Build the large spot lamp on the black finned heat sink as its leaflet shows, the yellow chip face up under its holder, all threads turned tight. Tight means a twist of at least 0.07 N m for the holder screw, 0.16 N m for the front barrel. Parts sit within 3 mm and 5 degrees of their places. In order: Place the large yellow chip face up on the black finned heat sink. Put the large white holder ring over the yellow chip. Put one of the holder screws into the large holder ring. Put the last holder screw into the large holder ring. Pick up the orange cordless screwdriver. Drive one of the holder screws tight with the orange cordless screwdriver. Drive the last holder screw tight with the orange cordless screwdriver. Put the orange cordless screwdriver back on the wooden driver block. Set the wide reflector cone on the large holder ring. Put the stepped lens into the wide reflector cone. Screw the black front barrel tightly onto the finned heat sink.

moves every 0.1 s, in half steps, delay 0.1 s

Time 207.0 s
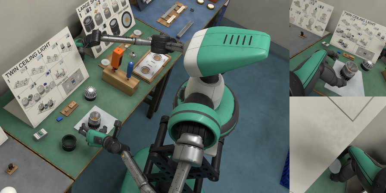C550 R463843591499600500413499549062t515508624i524584626m506585626r490540566l479539560e568782572 L498826466494558581600500508080t515501624i524406626m507406625r490460566l479461559e568780358

Rt500505500i500495500m500495500
Rt500505500i500495500m500495500
Rt500505500i500495500m500495500
Rt500505500i500495500m500495500
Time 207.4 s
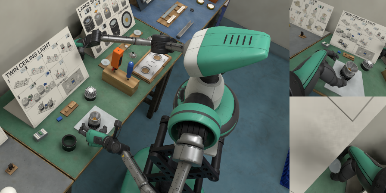C550 R463843591499600500413499549054t515510624i523578626m506581626r490540566l479539560e569782572 L498826466494558581600500508080t515501624i524406626m507406625r490460566l479461559e568780358

Rt500505500i500495500m500494500
Rt500501500i501500500
Ri500501500m500494500
Rm500494500
Rt500501500
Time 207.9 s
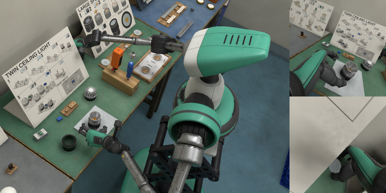C550 R463843591499600500413499549051t515510624i524577626m506576626r490540566l479539560e568782572 L498826466494558581600500508080t515501624i524406626m507406625r490460566l479461559e568780358

R504508499t500505500i500497499m500498499
Rt500506500r500500498l500500498
Ri500497500m500498499r500500497
Rl501500497
Rm500497499r500500497l501501498
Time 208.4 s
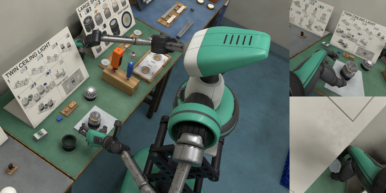C550 R463843591499600500413499549049t515512624i524576625m506576625r490540564l478539558e569782572 L498826466494558581600500508080t515501624i524406626m507406625r490460566l479461559e568780358

Rr500501498l501501498
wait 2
R503504501
hold
R503500501
hold
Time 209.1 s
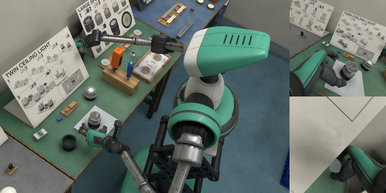C550 R463843591500600500413500549049t515512624i524576626m506575625r490541561l479540555e569782572 L497826466494558581600500508080t515501624i524406626m507406625r490460566l479461559e568780358

R500496500
R500494500
R500492500
R500492500t501505499i499496499m500498500r500500499l500500499
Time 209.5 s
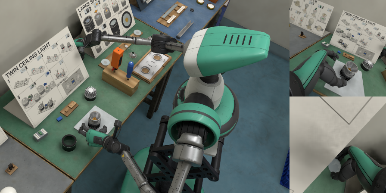C550 R463842591500600500413500549046t515514624i524574626m506574625r490541561l479540555e569782573 L497826466494558581600500508080t515501624i524406626m507406625r490460566l479461559e568780358

R500488500m500497500
R500484500t500504500
R500480500i500498500m500498500
R500478500t499501501i501500501m500499501r500499505l500499505
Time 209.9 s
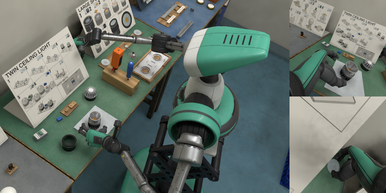C550 R463840591500600500413500549038t516518624i523571625m506571625r490541561l479540555e569782573 L497826466494558581600500508080t515501624i524406626m507406625r490460566l479461559e568780358

R500476500t499504501i501497501m500496501
R500480500t500505500i500496500
R500486500t500506500i500494500m500495500
Rt500506500i500494500m500494500
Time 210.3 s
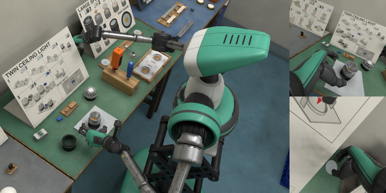C550 R463835591500600500413499549030t515523625i524567625m506567626r490540566l479539559e570781574 L497826466494558581600500508080t515501624i524406626m507406625r490460566l479461559e568780358

Rt500505500i500495500m500494500
Rt500506500i500494500m500494500
Rt500506500i500494500m500494500
Rt500505500i500494500m500494500
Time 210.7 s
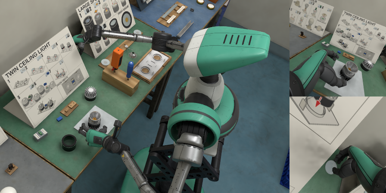C550 R463835591500600500413500549016t515529625i524560626m506560626r490540566l479539560e570781575 L497826466494558581600500508080t515501624i524406626m507406625r490460566l479461559e568780358

Rt500506500i500494500m500494500
Rt500506500i500494500m500494500
Rt500506500i500494500
Rt500505500i500497500
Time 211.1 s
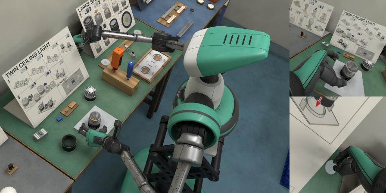C550 R463835591500600500413500549001t515537625i524553626m506552626r490540566l479539560e570781575 L497826466494558581600500508080t515501624i524406626m507406625r490460566l479461559e568780358

Rt500496501i501508502m499496496
Rt499478503i500525504m498488482
Rt500463501i496542500m499488464
Rt500458497i494543497m500497458
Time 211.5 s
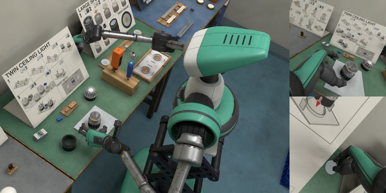C550 R463835591500600500413500549013t515526627i524566629m505542613r490540566l479539560e570781575 L497826466494558581600500508080t515501624i524406626m507406625r490460566l479461559e568780358

Rt501470496i494527496m501504470
Rt500483496i494517495m501505486
hold
hold
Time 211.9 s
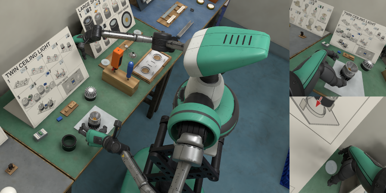C550 R463835591500600500413500549069t515489623i516603625m506543575r490540566l479539560e570781575 L497826466494558581600500508080t515501624i524406626m507406625r490460566l479461559e568780358

Rt500502500i500499500
R500502500500498500500t500510502i500489502
R502506499500496500500t500514501i500484499
R504512499501494502500t500515497i500485495
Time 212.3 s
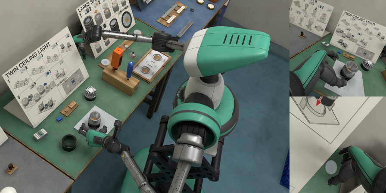C550 R463835591500600500412500548061t515494624i515598625m506543575r490540566l479539560e570781575 L497826466494558581600500508080t515501624i524406626m507406625r490460566l479461559e568780358

R504514501501492502500t500511492i500488488
R504516501501490502500t500507491i500495492
R502516499501490502500t500502495i500498494
R502514499500492500500t500502497i499500500
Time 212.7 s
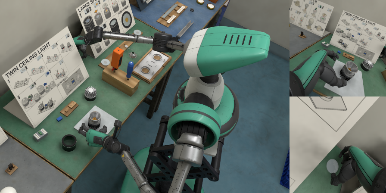C550 R464839591498600501410498543039t515509616i515583615m506543575r490540566l479539560e571782575 L497826466494558581600500508080t515501624i524406626m507406625r490460566l479461559e568780358

R502510499500494500500t500504499i500496499m500500498r500501499l500500499
Rt499502497i500500499m500501500r500500501l501500500
Rt500501497r500500501
Rt500499498i500502500m500500501l500500501
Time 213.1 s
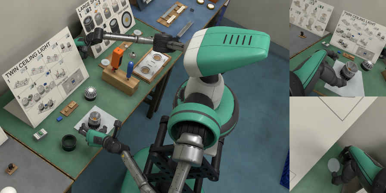C550 R464840591498600501408498540035t515512614i515581613m506544574r490540566l479539559e571783575 L497826466494558581600500508080t515501624i524406626m507406625r490460566l479461559e568780358

hold
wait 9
R500506500t500498502i500501502
R497512499
R497518499t500499502
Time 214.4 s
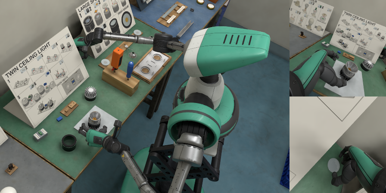C550 R464841591498600501408498540037t515511613i515583614m506544575r490540566l478539560e571783575 L497826466494558581600500508080t515501624i524406626m507406625r490460566l479461559e568780358

R497518499499500498500
R500516500
R500510500
R500508500
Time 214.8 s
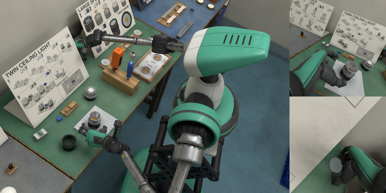C550 R463844591499600500408499540039t515510615i515583615m506544575r490540566l478539560e570783573 L497826466494558581600500508080t515501624i524406626m507406625r490460566l479461559e568780358

R500508500
hold
hold
hold
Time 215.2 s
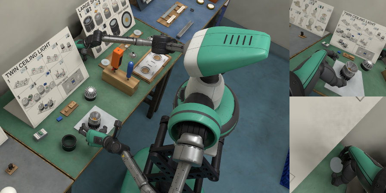C550 R463845591500600500408499540039t515510614i515583615m506544575r490540566l478539560e570783572 L498826466494558581600500508080t515501624i524406626m507406625r490460566l479461559e568780358

R500506500t501505493i501495493
hold
R500504500t501505494i501496494
Rt500504497i500496498
Rt500501500i500496499
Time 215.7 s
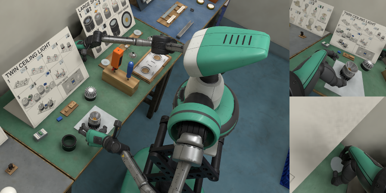C550 R463846591500600500408500540031t516515608i516578608m506544575r490540566l478539560e570784572 L497826466494558581600500508080t515501624i524406626m507406625r490460566l479461559e568780358

Rt500501500i500499500
Rt500502499i500498499m500500497r500500498l501500498
Rr500500497l501500497
R500500500m500500497
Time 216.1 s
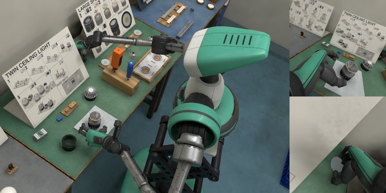C550 R463846591499600500408499540030t516516608i516578608m506544574r490540566l479539560e570784572 L497826466494558581600500508080t515501624i524406626m507406625r490460566l479461559e568780358

Rm501500497r500500497l500500498
R500502500
hold
R500502500t499501500m500500499r500501499l500501499
R500504500
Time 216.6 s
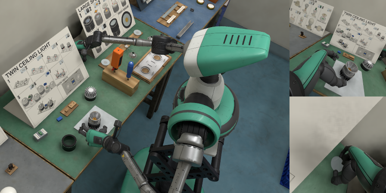C550 R463846591499600500408499540030t516516607i516579608m507544569r490540562l479539556e570784572 L498826466494558581600500508080t515501624i524406626m507406625r490460566l479461559e568780358

hold
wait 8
R502502499
hold
R500500500
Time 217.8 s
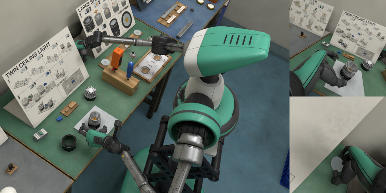C550 R463846591499600500408499540030t516516607i516579608m507544569r491541561l479540556e570784572 L498826466494558581600500508080t515501624i524406626m507406625r490460566l479461559e568780358

hold
R500498500
R500496500
R501496502
R501494502
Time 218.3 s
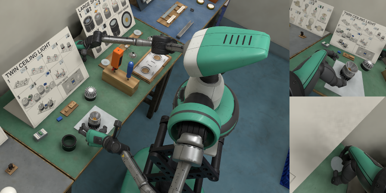C550 R463846590500600500408499540030t516516607i516579608m507544569r491541561l479540556e570784572 L497826466494558581600500508080t515501624i524406626m507406625r490460566l479461559e568780358

R500492500
R499490498
R500488500
R500484500
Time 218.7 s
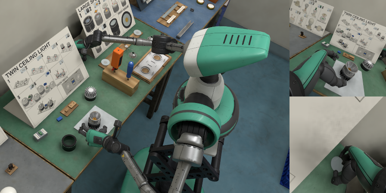C550 R463845591499600500408499540030t516516607i516579608m507544569r491541561l479540556e570783573 L497826466494558581600500508080t515501624i524406626m507406625r490460566l479461559e568780358

R500480500
R502480499
R503480501
hold
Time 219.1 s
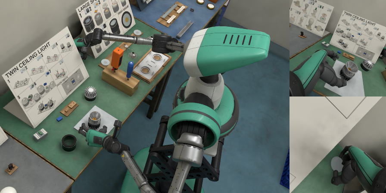C550 R463841591499600500408499540030t516516607i516579608m507544569r491541561l479540556e570783574 L497826466494558581600500508080t515501624i524406626m507406625r490460566l479461559e568780358

R500494500
hold
hold
hold
R502494499
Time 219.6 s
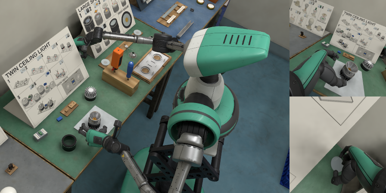C550 R464840591499600500408499540030t516516607i516579608m507544569r491541561l479540556e571782575 L497826466494558581600500508080t515501624i524406626m507406625r490460566l479461559e568780358

R505484496
R512470493
R523458487500502500500
R538448482500504500500
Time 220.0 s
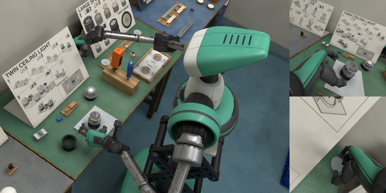C550 R465836590499600500408499540030t516516607i516579608m507544569r491541561l479540556e572782576 L497826466494558581600500508080t515501624i524406626m507406625r490460566l479461559e568780358

R548442474499504498500
R556438467e544488539
R556438460e541484536
R554440448499496498500
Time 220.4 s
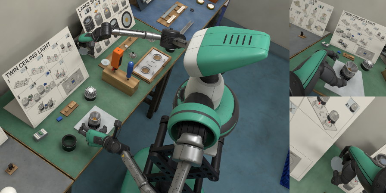C550 R475824584499600501409499542030t516516607i516579608m507544569r491541561l479540556e581781583 L497826466494558581600500508080t515501624i524406626m507406625r490460566l479461559e568780358

R546440434499488496500
R539440420499478496500
R535440410499472498500
R531442405499468498500
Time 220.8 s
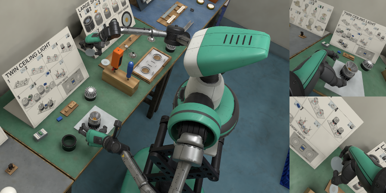C550 R483812570500600501406499533030t516516607i516579608m507544569r491541561l479540556e587779588 L497826466494558581600500508080t515501624i524406626m507406625r490460566l479461559e568780358

R531442404497468499500
R528450402497468499500
R527462399499468498500
R523482394499468498500e474500486
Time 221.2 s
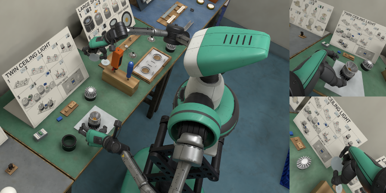C550 R489801550499600500401499511030t516516607i516579608m507544569r491541561l479540556e586777588 L497826466494558581600500508080t515501624i524406626m507406625r490460566l479461559e568780358

R518498391500468500500
R515514390498468501500
R513520389498468501500
R513524389500468500500
